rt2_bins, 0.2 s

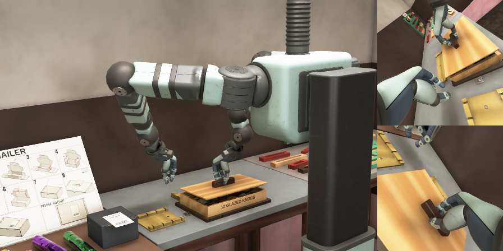R 395 2 868, -7 0 -100, 99 11 -7, 13, tips 14 25 104, 18 51 106, 3 50 105, -10 47 103. L 453 184 898, 0 1 -100, -40 92 1, 5, tips 13 -26 104, 13 -52 105, 5 -37 63, -8 -34 55. Base. Camera -908 1040 1451, 80 -55 -22, -57 -82 -3

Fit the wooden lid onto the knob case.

0 128 128 127 127 127 129 253 128 128 128 128 128 128 128 128 128 128 128 128 128 128 128 128 128 128 237 128 128 128 128 128 128 128 128 128 128 128 128 128 128 128
